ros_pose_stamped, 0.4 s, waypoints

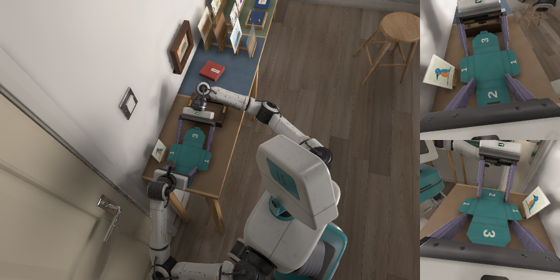R 531 -61 19, -27 76 -59, 94 33 0, 128. L 498 38 26, 21 -63 -75, -95 -32 0, 87. Base. Camera 40 296 1151, 35 -33 -88, -80 -59 -10
right_pose: {position: {x: 0.5313, y: -0.0606, z: 0.0186}, orientation: {x: -0.516, y: -0.727, z: -0.262, w: 0.370}}
right_gripper: {position: 0.1280}
left_pose: {position: {x: 0.4979, y: 0.0375, z: 0.0258}, orientation: {x: 0.759, y: -0.545, z: 0.289, w: 0.206}}
left_gripper: {position: 0.0871}
base: {forward: 0.0000, left: 0.0000, turn_left: 0.000}

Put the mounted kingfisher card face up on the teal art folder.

right_pose: {position: {x: 0.5314, y: -0.0611, z: 0.0190}, orientation: {x: -0.516, y: -0.727, z: -0.262, w: 0.370}}
left_pose: {position: {x: 0.4980, y: 0.0373, z: 0.0169}, orientation: {x: 0.762, y: -0.548, z: 0.280, w: 0.200}}
